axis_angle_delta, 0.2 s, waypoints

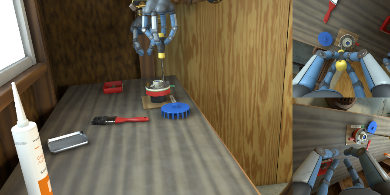R 632 -531 1145, 5 42 -90, 77 57 31, 30, tips 0 -25 179, 24 0 179, 0 25 179, -25 0 179. L 608 -274 1225, 0 0 -100, 87 -50 0, 27, tips 0 23 178, 23 0 178, 0 -24 178, -24 0 178. Base. Camera 863 868 1383, -14 -94 -32, -98 18 -9

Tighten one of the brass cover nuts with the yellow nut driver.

right position: 0.0 0.0 0.0; gripper: 3.0; thumb: 0.0 0.1 0.0; index: 0.0 0.0 0.0; middle: 0.0 0.0 0.0; ring: 0.0 0.0 0.0
left position: -0.1 0.1 0.1; rotation: 0.00 0.00 -1.00 23.5; gripper: 1.3; thumb: 0.0 -0.6 -0.3; index: -0.9 0.0 -0.4; middle: 0.1 0.9 -0.4; ring: 0.9 0.0 -0.4
base: 0.0 0.0 0.0
